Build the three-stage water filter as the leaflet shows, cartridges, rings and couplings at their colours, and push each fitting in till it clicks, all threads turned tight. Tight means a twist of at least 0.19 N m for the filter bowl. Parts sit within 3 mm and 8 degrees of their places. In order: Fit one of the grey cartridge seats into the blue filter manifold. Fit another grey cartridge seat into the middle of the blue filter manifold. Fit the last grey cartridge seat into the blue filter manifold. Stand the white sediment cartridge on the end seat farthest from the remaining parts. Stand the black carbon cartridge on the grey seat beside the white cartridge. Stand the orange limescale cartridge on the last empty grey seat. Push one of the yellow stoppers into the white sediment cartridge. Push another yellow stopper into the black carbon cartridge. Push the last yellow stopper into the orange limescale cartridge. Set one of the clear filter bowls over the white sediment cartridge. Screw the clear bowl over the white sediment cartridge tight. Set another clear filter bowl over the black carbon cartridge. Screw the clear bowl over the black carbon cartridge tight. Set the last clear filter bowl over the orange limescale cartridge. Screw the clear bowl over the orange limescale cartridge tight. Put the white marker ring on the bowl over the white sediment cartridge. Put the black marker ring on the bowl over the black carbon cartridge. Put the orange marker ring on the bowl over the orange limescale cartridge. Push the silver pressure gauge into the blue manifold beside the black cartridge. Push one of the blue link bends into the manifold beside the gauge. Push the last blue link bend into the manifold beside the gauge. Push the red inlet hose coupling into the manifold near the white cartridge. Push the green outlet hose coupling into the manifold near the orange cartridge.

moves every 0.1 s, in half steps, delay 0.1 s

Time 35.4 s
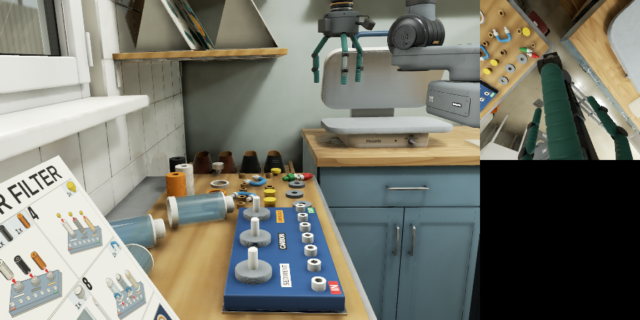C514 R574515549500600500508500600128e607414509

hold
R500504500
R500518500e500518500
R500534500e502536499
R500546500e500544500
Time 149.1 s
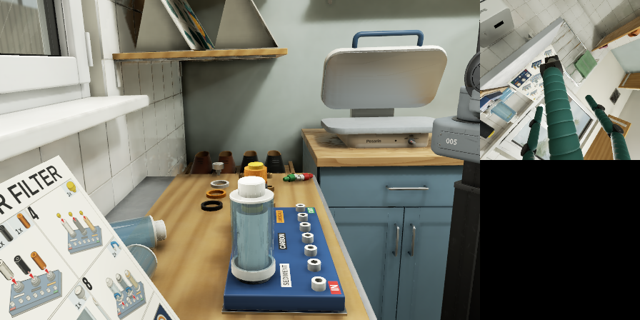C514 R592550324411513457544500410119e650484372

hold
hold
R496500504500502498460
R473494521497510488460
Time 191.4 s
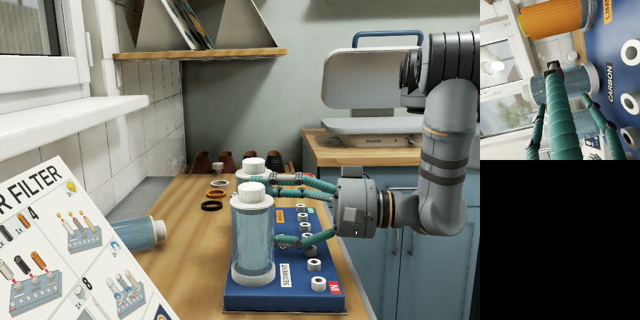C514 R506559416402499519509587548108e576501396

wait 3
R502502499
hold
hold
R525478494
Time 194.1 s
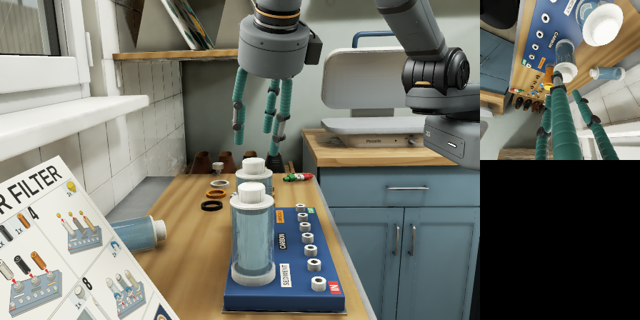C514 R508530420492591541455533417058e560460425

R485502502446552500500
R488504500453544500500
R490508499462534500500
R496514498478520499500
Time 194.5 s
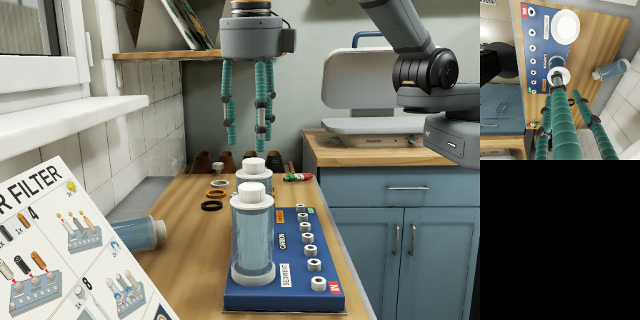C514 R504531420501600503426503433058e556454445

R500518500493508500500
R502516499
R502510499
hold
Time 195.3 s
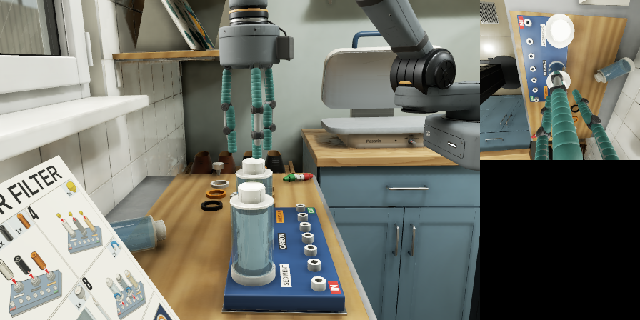C514 R504535420501600500423501436058e555454447

R502540503
R504530502498500501500
R503516501
hold
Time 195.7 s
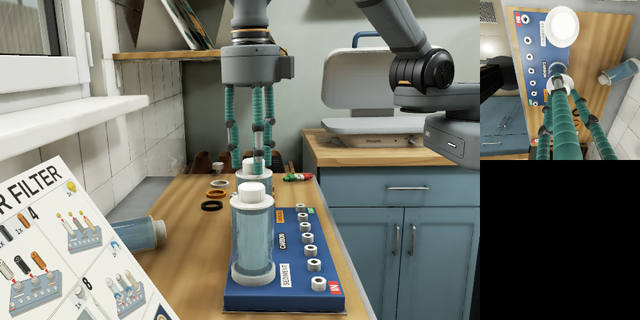C514 R505542420501600500423500436050e555454447

hold
R500500500500500500477
hold
hold
hold
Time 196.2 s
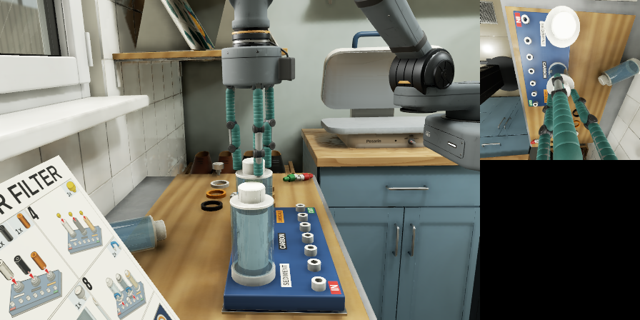C514 R505542420501600500423500436044e555454447

hold
hold
hold
hold
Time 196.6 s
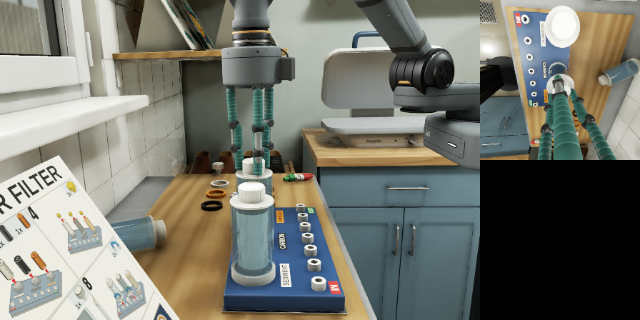C514 R505542420501600500423500436039e555454447

hold
hold
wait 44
R500500500500542500500
R500500500500586500500
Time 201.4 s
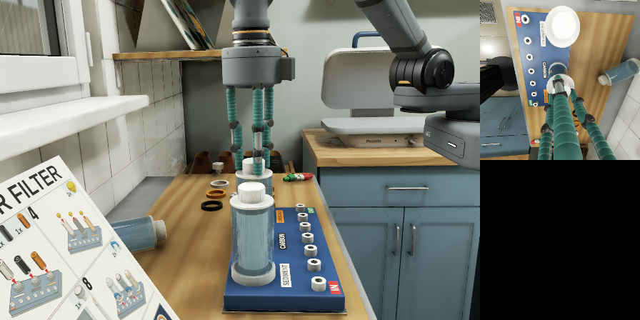C514 R505542420501600500421500438039e555454447

R498500501502604499500
R498500501502604499500
R498500501500604500500
R498500501500604500500
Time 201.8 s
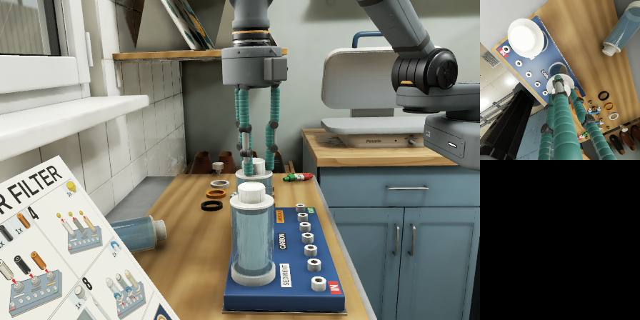C514 R505542420501600500400501500039e556454446

R498500501502604499500
R498500501502604499500
R499500503502604499500
R499500503502602499500
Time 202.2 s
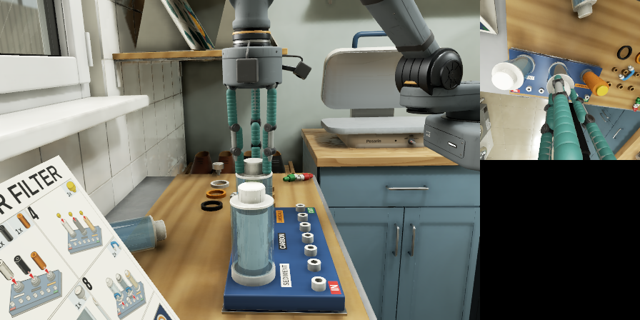C514 R505542420500600499436500577039e557453444

R499500503502604499500
R499500503501604497500
R499500503501604497500
R499500503501602497500
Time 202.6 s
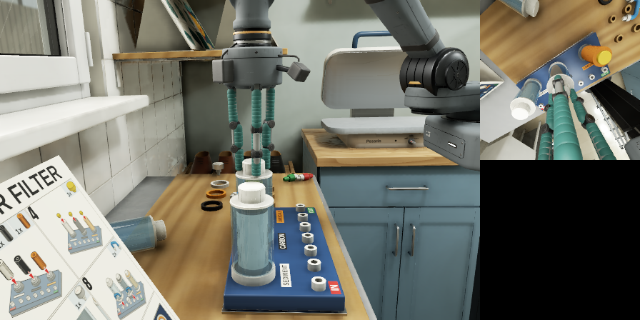C514 R505542420500600500499500600039e557453443

R499500503501604497500
R499500503501604497500
R500500504499602498500
R499500503499602498500
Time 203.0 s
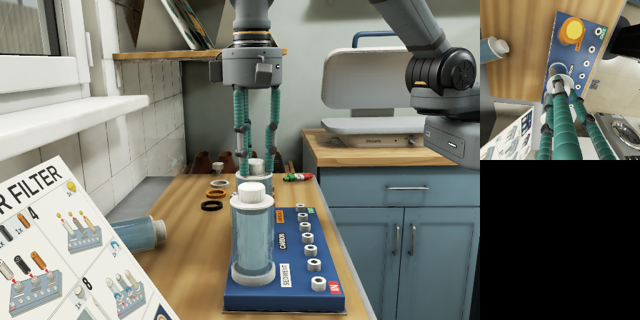C514 R505542420500600500576500565039e558454440

R501500502499604498500
R501500502499604498500
R501500502499606498500
R501500502499604498500
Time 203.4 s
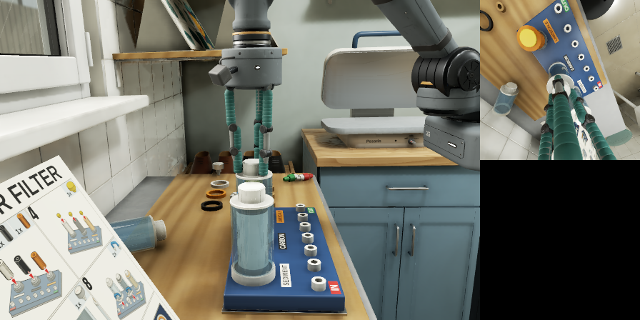C514 R505542420500600501600500492039e559455438

R501500502497602499500
R501500502497602499500
R500500500497604499500
R500500500497598499500
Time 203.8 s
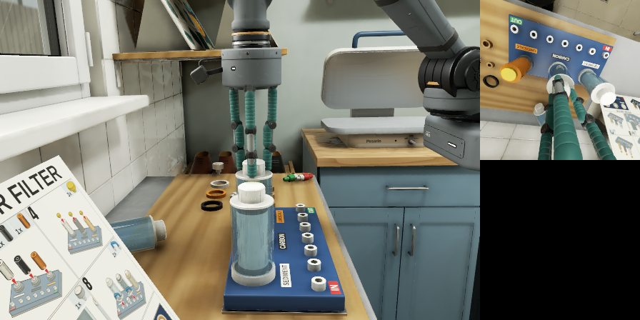C514 R505543420500600501566500425039e559456437

R500500500498560501500
hold
R500500500498504501500
hold
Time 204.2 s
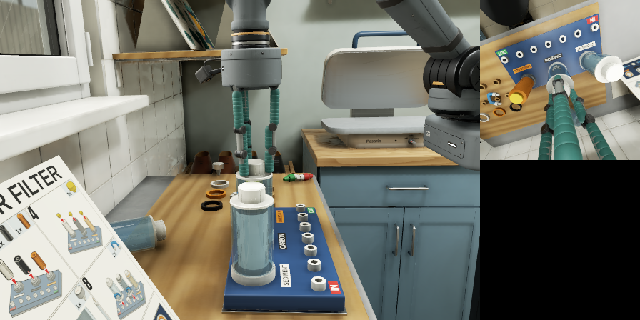C514 R505543420501600500534500406039e560456436

hold
hold
R500500500498494501510
R500500500498480501500
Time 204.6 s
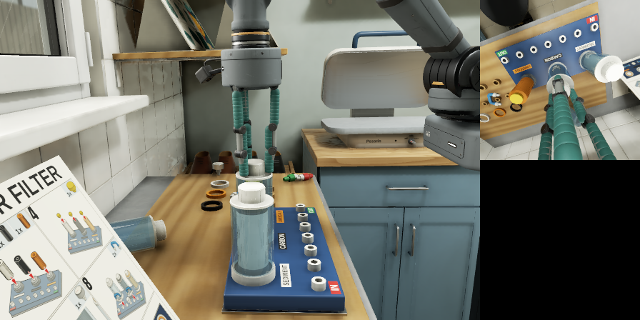C514 R505543420501600500534500406039e560456436

R500500500498444501500
R499498498500408500500
R499498498500390500500
R500500500498388501500
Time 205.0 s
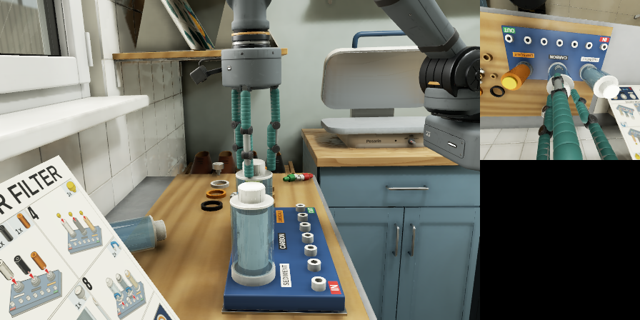C514 R505542420501600500582500443049e559455437

R501500502498388501500
R500500500500386500500
R498500501500386500500
R498500501500388500500
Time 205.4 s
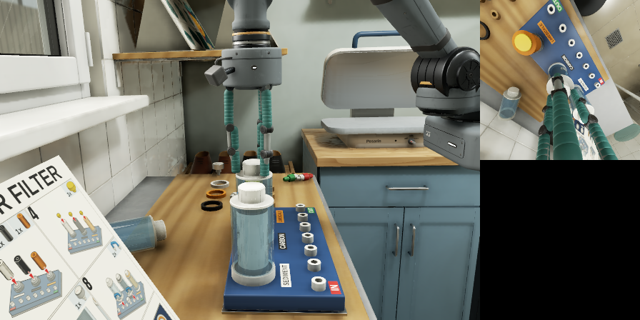C514 R505543420501600500597499524049e558454440

R500500500498388501500
R502500499498388501500
R500500500500388500500
R500500500500388500500
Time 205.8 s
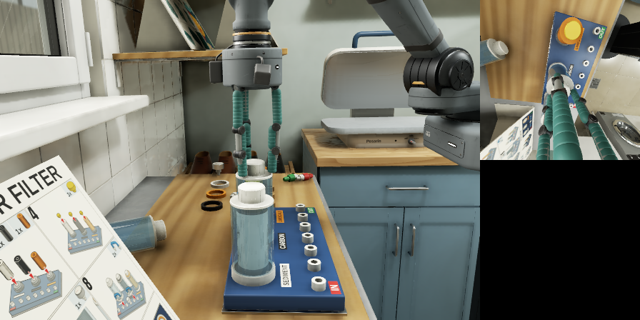C514 R505543420500600500556500583049e558453441

R500500500500388500500
R500500500500388500500
R500500500500386500500
R500500500499386498500
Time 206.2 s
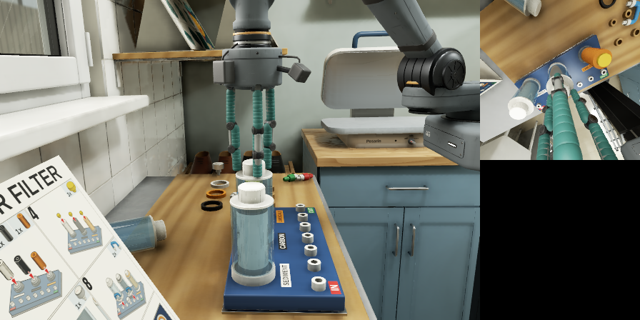C514 R505543420500600500475500597049e557453444

R500500500499386498500
R500500500500388500500
R501500502500388500500
R501500502500388500500
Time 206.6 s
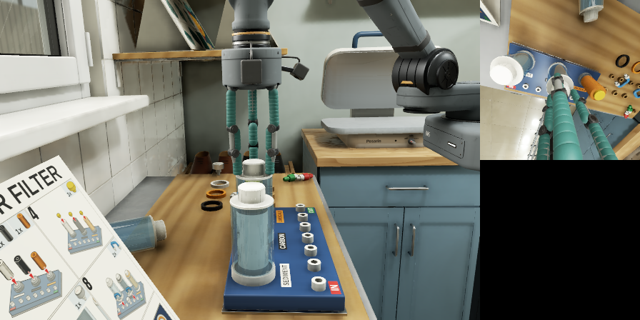C514 R505542420500600500406500535049e556454446

R500500500500388500500
R500500500500394500478
R500500500500434500500
R500500500500474500500
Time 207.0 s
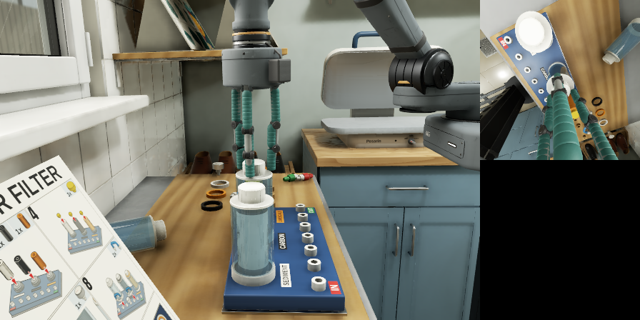C514 R505543420500600500406500466044e555454448

hold
hold
hold
hold
